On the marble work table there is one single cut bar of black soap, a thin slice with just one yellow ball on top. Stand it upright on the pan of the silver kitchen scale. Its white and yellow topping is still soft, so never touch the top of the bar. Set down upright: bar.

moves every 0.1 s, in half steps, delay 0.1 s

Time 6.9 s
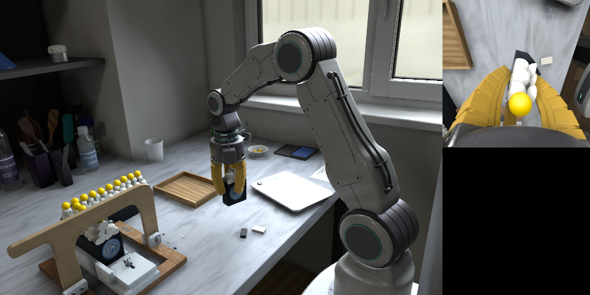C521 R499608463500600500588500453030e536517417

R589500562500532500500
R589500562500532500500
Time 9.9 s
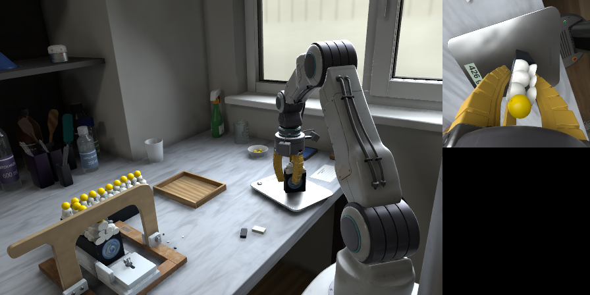C521 R541619492500600500557500417030e551525436

hold
hold
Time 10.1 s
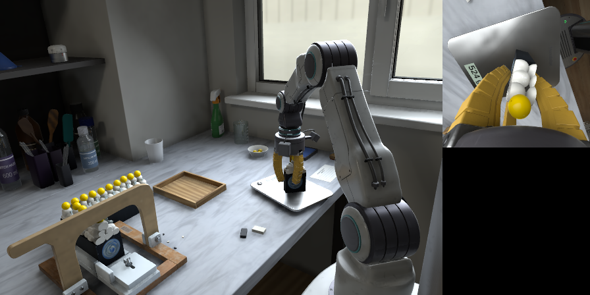C521 R541619492500600500556500417038e551525436

hold
hold
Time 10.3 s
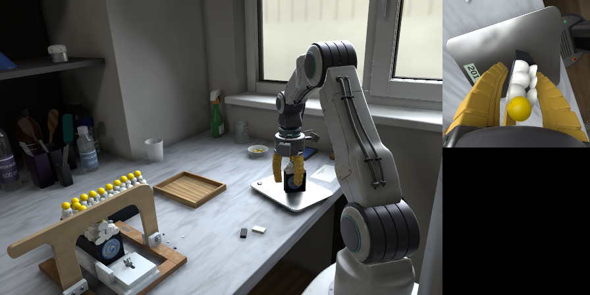C521 R541620492500600500556500417053e551525436

R496490500
R491474500500498500500
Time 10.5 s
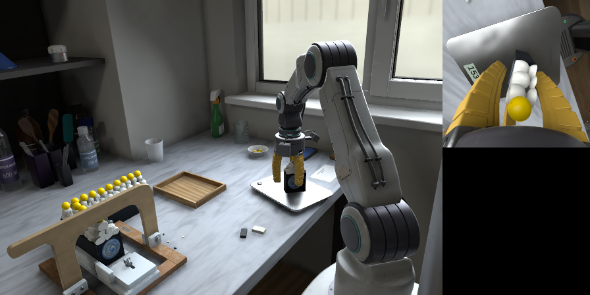C521 R541619492500600499556499417053e551525436

R487456500500496500500
R486442498500496500500
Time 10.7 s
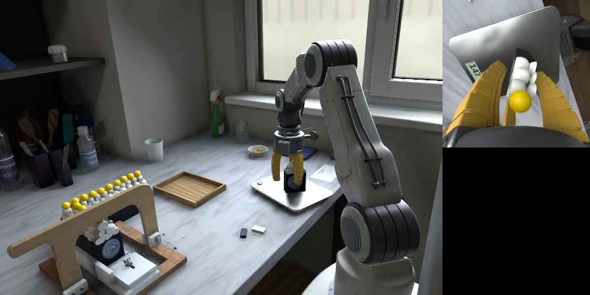C521 R540616492500600499557500418053e551524434

R486430498
R488416497503496501500
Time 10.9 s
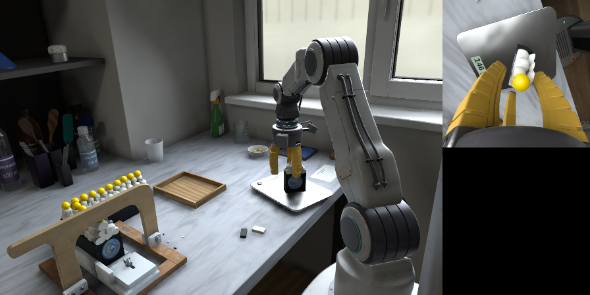C521 R538609492500600500558500419053e550522431

R491416486510496502540
R496428469520498504540
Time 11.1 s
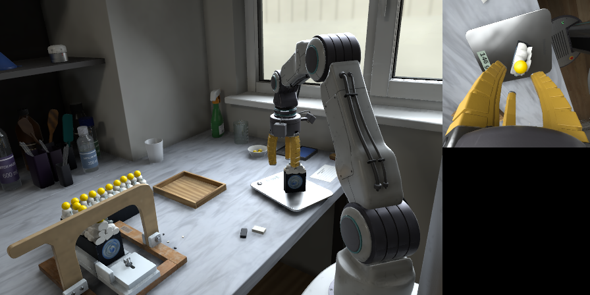C521 R537599492500600502560502420053e551519426

R502444457525498506540
R506456455528500507540
